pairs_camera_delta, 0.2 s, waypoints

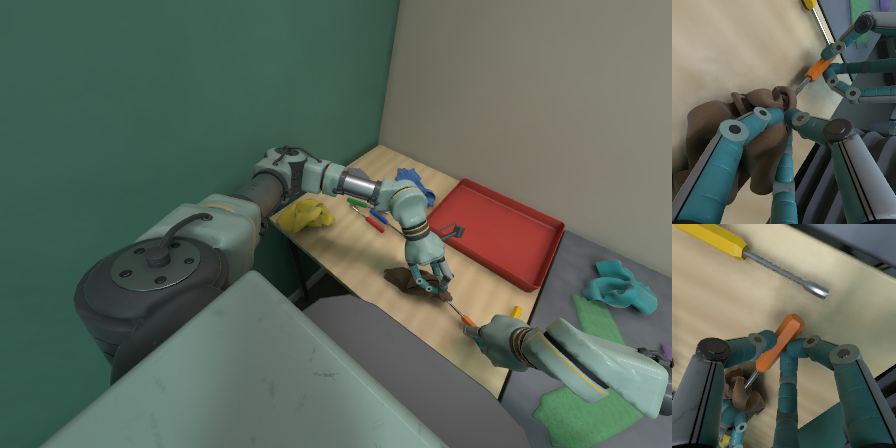R 332 255 514, 9 34 94, -77 62 -15, 10, tips 0 -16 145, 5 9 143, -6 10 143. L 255 155 559, 43 87 24, 47 2 -88, 2, tips 0 9 148, 8 -4 148, -8 -5 149. Base. Camera 598, 0 -64 -77

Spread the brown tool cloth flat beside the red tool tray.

R: position x=+0 y=+0 z=+0 grip=-10 thumb thumb_x=+0 thumb_y=+14 thumb_z=-8 index index_x=-11 index_y=-13 index_z=-9 middle middle_x=+10 middle_y=-12 middle_z=-9 | L: position x=-3 y=-4 z=+1 grip=+26 thumb thumb_x=+0 thumb_y=-24 thumb_z=-16 index index_x=-30 index_y=+17 index_z=-25 middle middle_x=+30 middle_y=+18 middle_z=-26 | base forward=+0 left=+0 turn_left=+0.0
